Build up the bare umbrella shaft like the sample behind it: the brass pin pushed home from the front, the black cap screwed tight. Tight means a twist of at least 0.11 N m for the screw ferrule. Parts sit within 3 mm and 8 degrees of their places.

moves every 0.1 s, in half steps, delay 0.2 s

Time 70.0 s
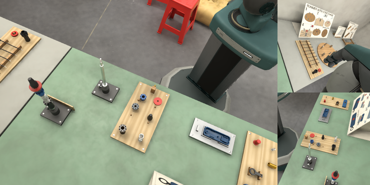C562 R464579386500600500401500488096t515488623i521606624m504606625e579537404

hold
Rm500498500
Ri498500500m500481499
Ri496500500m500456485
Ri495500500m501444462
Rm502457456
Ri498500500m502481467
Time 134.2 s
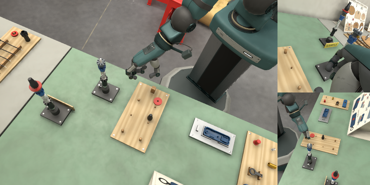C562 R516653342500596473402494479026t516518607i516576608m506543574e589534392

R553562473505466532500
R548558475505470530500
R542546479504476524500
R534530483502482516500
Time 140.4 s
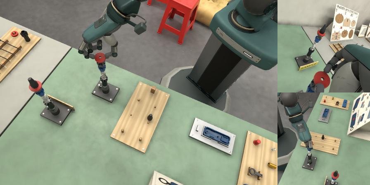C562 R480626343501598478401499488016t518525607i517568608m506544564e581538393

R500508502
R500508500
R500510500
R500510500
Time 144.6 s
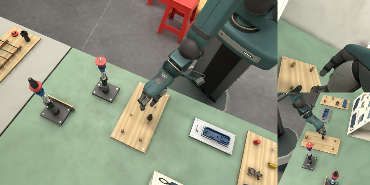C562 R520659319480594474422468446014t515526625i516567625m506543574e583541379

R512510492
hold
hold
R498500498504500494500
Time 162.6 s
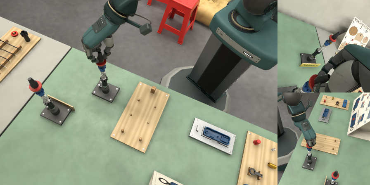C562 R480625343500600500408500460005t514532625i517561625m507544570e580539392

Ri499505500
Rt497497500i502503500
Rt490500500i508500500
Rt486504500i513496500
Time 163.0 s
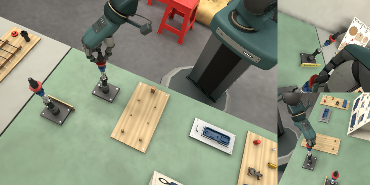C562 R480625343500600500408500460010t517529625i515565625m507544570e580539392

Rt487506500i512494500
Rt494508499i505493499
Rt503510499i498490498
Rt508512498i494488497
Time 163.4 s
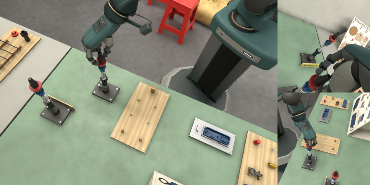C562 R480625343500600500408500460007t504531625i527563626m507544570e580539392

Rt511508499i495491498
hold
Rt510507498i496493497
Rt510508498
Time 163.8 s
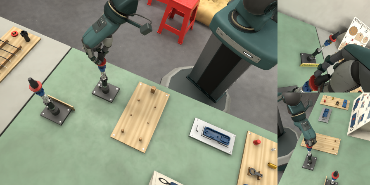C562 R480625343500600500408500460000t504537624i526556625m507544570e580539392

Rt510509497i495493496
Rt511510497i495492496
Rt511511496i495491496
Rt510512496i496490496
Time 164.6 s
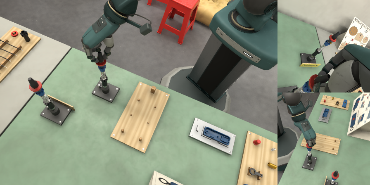C562 R480625343500600500408500460005t515532625i516561625m507544570e580539391

Rt500497500i501503500
Rt493498500i506502500
Rt487502500i511498500
Rt486505500i513495500
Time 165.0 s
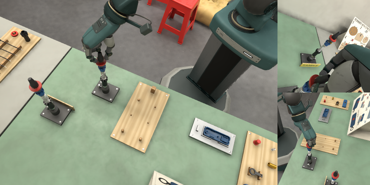C562 R480625343500600500408500460011t517529625i515566625m507544570e580539392

Rt491507499i508493499
Rt500509499i501491499
Rt507512498i496488497
Rt509512498i494488497
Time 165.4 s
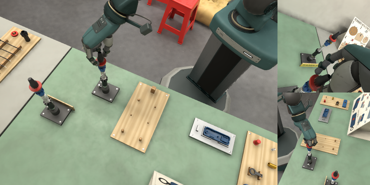C562 R480625343500600500408500460006t503532625i529562625m507544570e580539392

Rt510508499i496493498
Ri496493498
Rt510508498i495494497
Rt510509497
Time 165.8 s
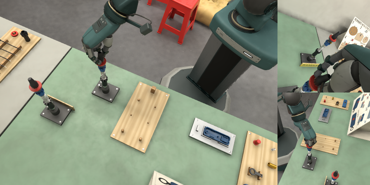C562 R480625343500600500408500460000t505536624i526556625m507544570e580539392

Rt511509497i495492496
Rt511511496i495491496
Rt510511496
Rt509512496i497490496
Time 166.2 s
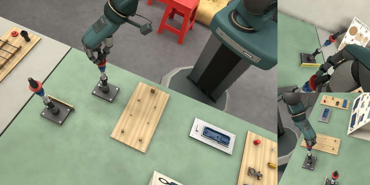C562 R480625343500600500408500460003t509534625i522559625m507544570e580539392

Rt507513496
Rt503499500i498502500
Rt502496500i499505500
Rt500496500
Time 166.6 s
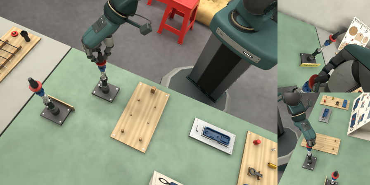C562 R480625343500600500408500460005t516532625i516561625m507544570e580539392

Rt496497500i504503500
Rt489500500i509499500
Rt486504500i513495500
Rt489507500i511493500
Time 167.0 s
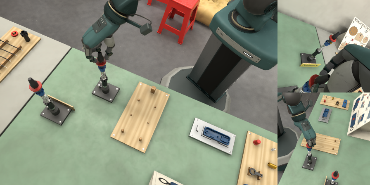C562 R480625343500600500408500460011t516529625i516566625m507544570e580539392

Rt496509499i504492499
Rt504511499i497490498
Rt509512498i494488497
Rt510508499i495492498
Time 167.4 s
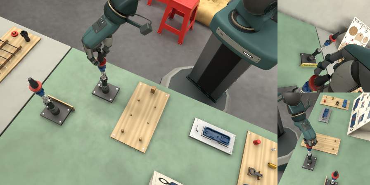C562 R480625343500600500408500460003t503534625i529560625m507544570e580539392

Rt510507499
Rt510508498i496493497
Rt510509498i495493497
Rt511509497i495493496
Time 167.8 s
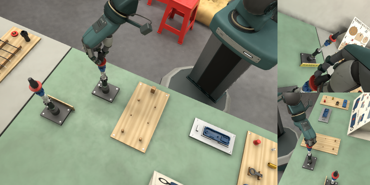C562 R480625343500600500408500460000t505536625i525557625m507544570e580539392

Rt511510497i495492496
Rt511511496i496491496
hold
Rt508513496i498489497
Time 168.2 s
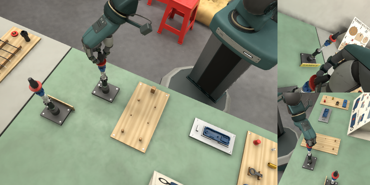C562 R480625343500600500408500460004t510533625i521560625m507544570e580539392

Rt504500500i498501500
Rt503497500i498504500
Rt502496500i499505500
Rt498497499i502503499
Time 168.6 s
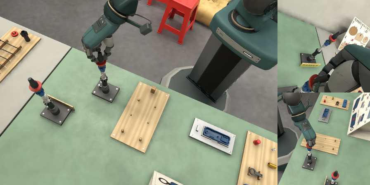C562 R480625343500600500408500460006t516532625i516562626m507544570e580539392

Rt491499500i507501500
Rt486503500i512497500
Rt486506500i512494500
Rt493507499i507493499
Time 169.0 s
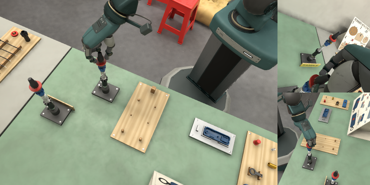C562 R480625343500600500408500460012t515529624i518566625m507544570e580539392

Rt502510499i500491498
Rt508512498i495488497
Rt509512498i494488497
Rt510508499i496493498
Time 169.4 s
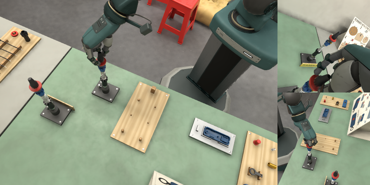C562 R480625343500600500408500460001t503535624i529559624m507544570e580539392

Rt510507499i496493498
Rt511508498i495494497
Rt511509498i495493497
Rt511509496i495492496
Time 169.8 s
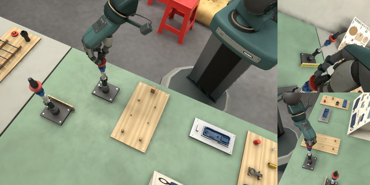C562 R480625343500600500408500460000t505536625i526556625m507544570e580539392

Rt511511496i495491496
Rt510512496
Rt509513496
Rt507513496i500489497
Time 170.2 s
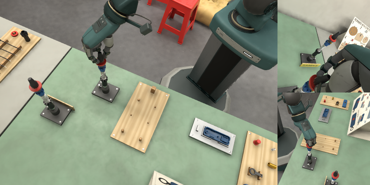C562 R480625343500600500408500460004t511533625i520560625m507544570e580539392

Rt503498499i498503500
Rt502495500i498505500
Rt500496500i499504500
Rt494498500i505502500
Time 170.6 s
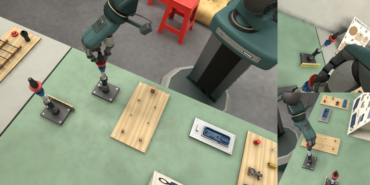C562 R480625343500600500408500460006t516532625i516562625m507544570e580539392

Rt488502500i510499500
Rt486505500i513495500
Rt490507500i510494500
Rt498508499i503492499
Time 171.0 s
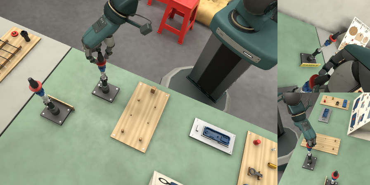C562 R480625343500600500408500460011t511529624i520565625m507544570e580539392

Rt506511499i497489498
Rt509512498i494488496
Rt510508499i495492497
Rt510507499
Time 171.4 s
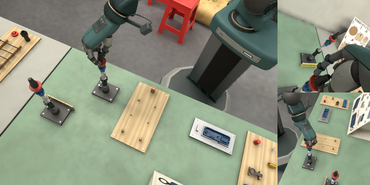C562 R480625343500600500408500460000t503536624i528557625m507544570e580539392

Rt511507498i496494497
Ri495493497
Rt511509497i495493497
Ri495492497
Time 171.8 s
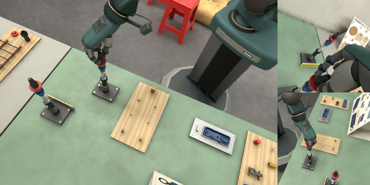C562 R480625343500600500408500460001t506535625i525557625m507544570e580539392

Rt510512496i496491496
Rt509512496i497490496
Rt508513496
Rt504499499i498501500
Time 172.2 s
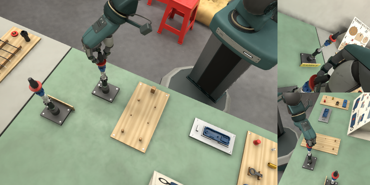C562 R480625343500600500408500460005t512533625i519561625m507544570e580539392

R500500500t502496499i498504500
Ri499505500
Rt497497500i503503500
Rt490500500i508500500
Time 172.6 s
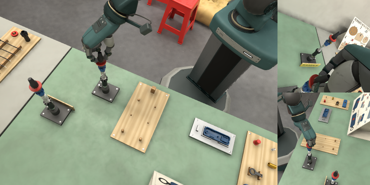C562 R480625343500600500408500460008t517531624i515563625m507544570e580539392

Rt486504500i512496500
Rt487506500i512494500
Rt495508500i506493499
Rt503510499i499490498
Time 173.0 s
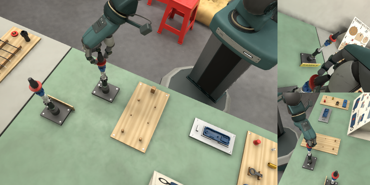C562 R480625343500600500408500460010t508529624i523565625m507544570e580539391

Rt508512499i494488497
Rt510509500
Rt510508499
Ri496494497
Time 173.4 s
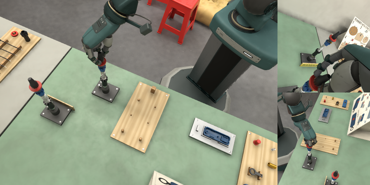C562 R480625343500600500408500460000t504536624i527556624m507544570e580539392

Rt510508498i495493497
Rt511509497i495493497
Rt511510496i495492496
Rt511511496i495491496
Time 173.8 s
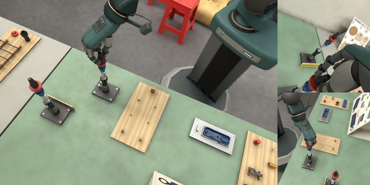C562 R480625343500600500408500460001t506535625i524558625m507544570e580539392

Rt510512496i495490496
hold
Rt504500499i498501500
Rt503498499i500503500
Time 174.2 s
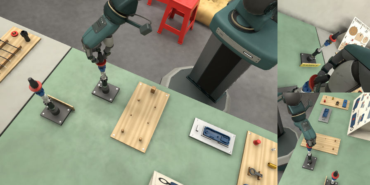C562 R480625343500600500408500460005t513532625i517561625m507544570e580539391

Rt502496499i499505500
Rt499497500i501504500
Rt492498500i506502500
Rt487502500i511498500
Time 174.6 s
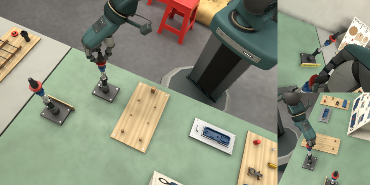C562 R480625343500600500408500460009t517530624i515564625m507544570e580539391

Rt486506500i513494500
Rt491508500i508493500
Rt500509500i501491499
Rt507512499i495489497
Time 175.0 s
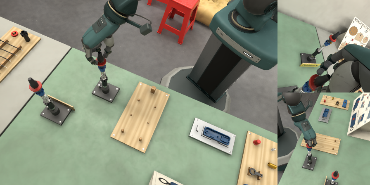C562 R480625343500600500408500460009t506530624i526564625m507544570e580539391

Rt509512498i494488496
Rt510508499i496493498
Rt510507499i496493498
R500500500t511507498i496493497
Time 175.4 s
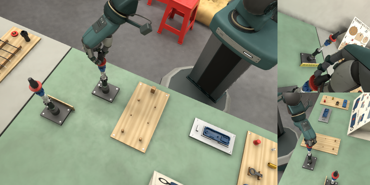C562 R480625343500600500408500460000t504537624i526556625m507544570e580539392

Rt511508497i495493496
Rt511509497i495492496
Rt511510496i495491496
Rt510511496i496490496
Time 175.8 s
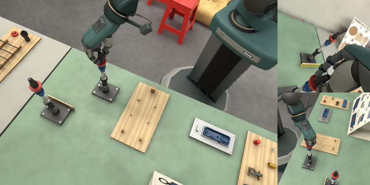C562 R480625343500600500408500460002t507534625i523559625m507544570e580539392

Rt509512496i498489497
hold
Rt503499500i499502500
Rt503496500i499505500
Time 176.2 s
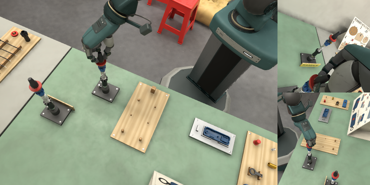C562 R480625343500600500408500460005t514532624i516561625m507544570e580539391

Rt502496500
Rt496497500i503503500
Rt489501500i509499500
Rt485505500i513495500
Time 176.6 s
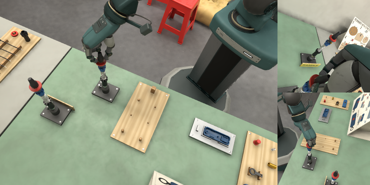C562 R480625343500600500408500460010t518529624i515565625m507544570e580539392

Rt488507500i510493500
Rt496508500i504492499
Rt504510499i497490498
Rt509512498i494488496
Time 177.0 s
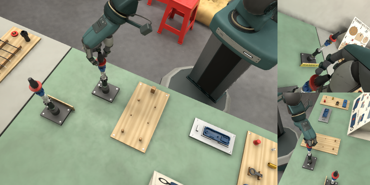C562 R480625343500600500408500460006t503532625i528562626m507544570e580539392

Rt510508499i495492498
Rt510507499
Rt510507498i496493497
Rt511508497i496493496
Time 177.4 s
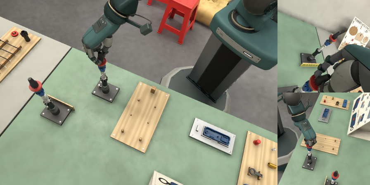C562 R480625343500600500408500460000t504537625i526556625m507544570e580539392

Ri495492496
Rt511510496i495492496
Rt510511496i495491496
Rt510512496
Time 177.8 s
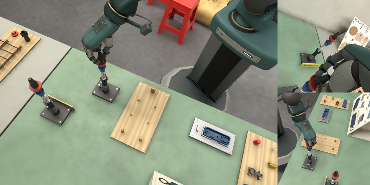C562 R480625343500600500408500460003t508534625i522559625m507544570e580539391

Ri499489497
Rt503500500i498501500
Rt502497500i499504500
Rt501496500i499505500
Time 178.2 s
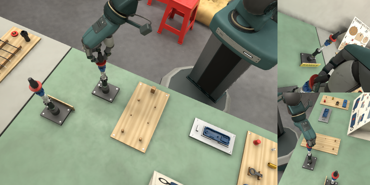C562 R480625343500600500408500460005t516532624i516561625m507544570e580539391

Rt498497500i502503500
Rt491499500i507501500
Rt487503500i512497500
Rt486506500i512494500
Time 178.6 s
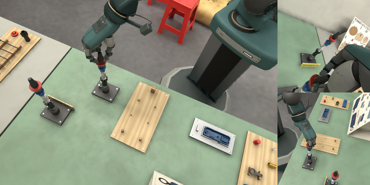C562 R480625343500600500408500460011t517529625i515566625m507544570e580539392

Rt493507500i507493500
Rt502510499i500491498
Rt508512498i495488497
Rt509512498i494488497
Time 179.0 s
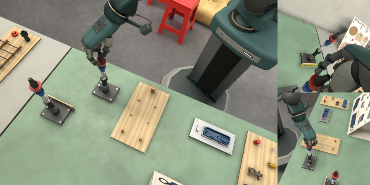C562 R480625343500600500408500460005t502533625i529561625m507544570e580539392

Rt510507499i496493498
Ri496493497
Rt511508498i496493497
Rt511509497i495493496
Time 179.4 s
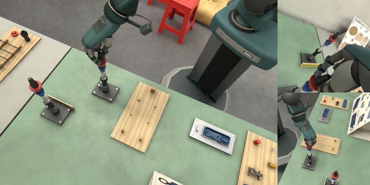C562 R480625343500600500408500460000t504536625i526556625m507544570e580539392

Rt511509496i494492496
Rt511510496
Rt510512496i496490496
hold
